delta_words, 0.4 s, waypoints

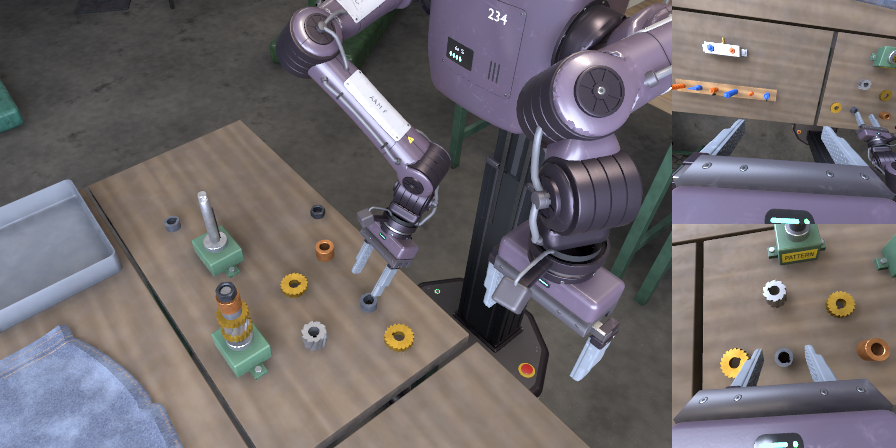R 26 906 716, -43 86 -28, -54 0 84, 59. L 196 547 355, 0 100 0, -61 0 79, 110. Base. Camera 993, -3 72 69, 100 4 0

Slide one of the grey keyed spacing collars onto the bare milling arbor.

R right 2 down 32 near 1 tipnear 1 ccw 11 tipleft 2 L right 1 tipaway 0 B500500500
